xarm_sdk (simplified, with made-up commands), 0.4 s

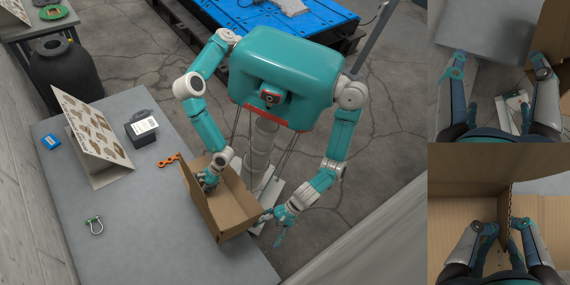R 493 -84 878, 32 -22 -92, -94 -21 -28, 0, tips 0 -5 120, 11 0 117, 0 7 122, -9 0 116. L 516 237 915, 46 -25 -85, 45 -76 47, 126, tips 0 70 124, 73 0 123, 0 -73 123, -73 0 123. Base. Camera 965 198 1953, -53 -28 -80, -52 85 5
right.set_servo_cartesian([492.6, -83.7, 878.4, -163.2, -15.8, -81.9])
right.set_gripper_position(0)
right.move_thumb(0.0, -4.7, 119.7)
right.move_index(11.2, 0.0, 117.1)
right.move_middle(0.0, 7.3, 122.2)
right.move_ring(-8.5, 0.0, 116.3)
left.set_servo_cartesian([515.7, 236.8, 914.7, 151.3, -13.8, 38.3])
left.set_gripper_position(850)
left.move_thumb(0.0, 69.8, 123.7)
left.move_index(72.6, 0.0, 123.2)
left.move_middle(0.0, -72.6, 123.3)
left.move_ring(-72.8, 0.0, 123.1)
base.move(0.0, 0.0, 0.0)

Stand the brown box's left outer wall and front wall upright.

right.set_servo_cartesian([491.2, -83.0, 862.9, -164.7, -15.3, -80.8])
right.move_thumb(0.0, 19.1, 100.0)
right.move_index(-15.9, 0.0, 96.5)
right.move_middle(0.0, -29.6, 83.5)
right.move_ring(15.9, 0.0, 95.7)
left.set_servo_cartesian([544.7, 218.0, 915.4, 148.9, -14.4, 38.7])
left.move_thumb(0.0, 72.2, 123.5)
left.move_index(72.5, 0.0, 123.3)
left.move_middle(0.0, -72.5, 123.4)
left.move_ring(-72.5, 0.0, 123.2)
